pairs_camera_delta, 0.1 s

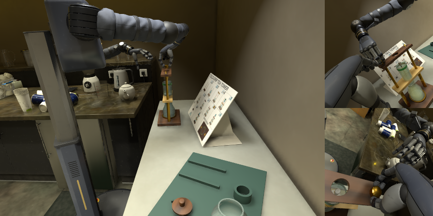R 26 -267 1196, 6 93 37, -93 -8 36, 23, tips 15 27 125, 24 65 125, 7 66 125, -10 40 66, -22 39 59. L -125 -297 1279, 45 89 -8, -71 40 58, 96, tips 15 12 123, 21 -106 124, 4 -106 125, -13 -107 122, -28 -104 102. Camera 1383, -7 -93 -37

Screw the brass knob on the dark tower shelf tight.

R: position x=+0 y=+0 z=-1 rotation rx=-0.4 ry=-2.1 rz=-1.0 grip=-15 thumb thumb_x=-1 thumb_y=+0 thumb_z=+0 index index_x=+0 index_y=+1 index_z=+0 middle middle_x=+0 middle_y=-5 middle_z=+0 ring ring_x=+0 ring_y=+0 ring_z=+0 little little_x=+0 little_y=+0 little_z=+0 | L: position x=+0 y=+0 z=-1
